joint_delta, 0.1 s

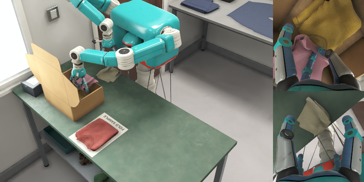R joints 123 41 -103 143 -80 53 112, 225 -100 149, 0 1 -100, -100 -9 0, 126, tips 0 -73 123, 73 0 123, 0 73 123, -73 0 123. L joints 92 15 -79 66 -96 81 75, 519 -24 107, 14 0 -99, 99 9 13, 0, tips 0 3 125, 75 0 122, 0 -9 126, -77 0 122. Torso joints 417. Base. Camera 1192 1290 1257, -50 -58 -64, -74 67 -3

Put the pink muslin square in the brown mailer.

Rt500500500i500500500m500500499r501500500 L497494498485497494491501t500464466i501500500m500546448r500500500 B500500500
